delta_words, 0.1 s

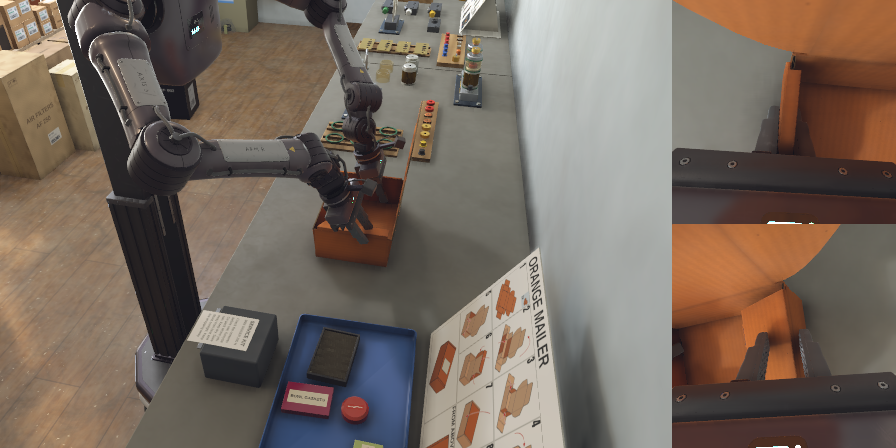R 73 764 942, 48 87 10, -28 26 -93, 32. L 138 829 1176, 35 93 -7, -20 0 -98, 10. Base. Camera 851, 1 62 79, 100 -1 0

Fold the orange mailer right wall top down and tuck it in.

R right 1 near 1 tipaway 0 close 3 L down 8 away 1 tipright 1 close 1 B500500500
